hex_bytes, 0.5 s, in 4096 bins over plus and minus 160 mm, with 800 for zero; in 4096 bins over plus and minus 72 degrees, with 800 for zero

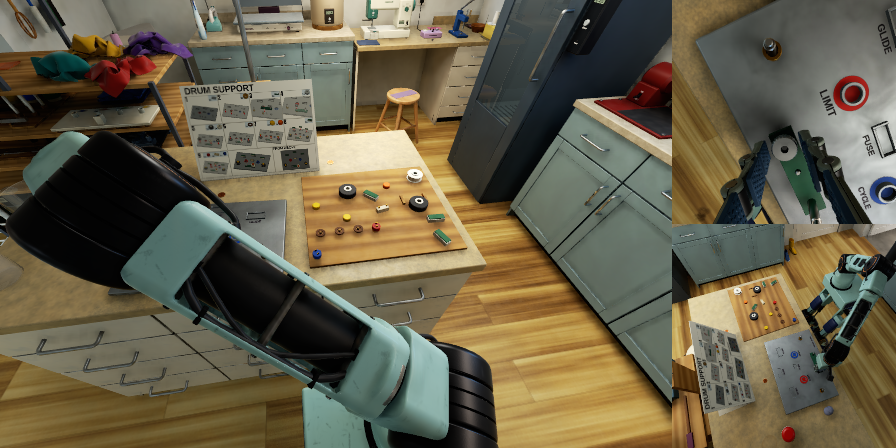R -402 548 370, 0 100 0, 6 0 100, 38. Base. Camera 611, 0 74 67, 100 0 0

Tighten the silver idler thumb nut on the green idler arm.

8077FD8077FA80123EBCF800800800
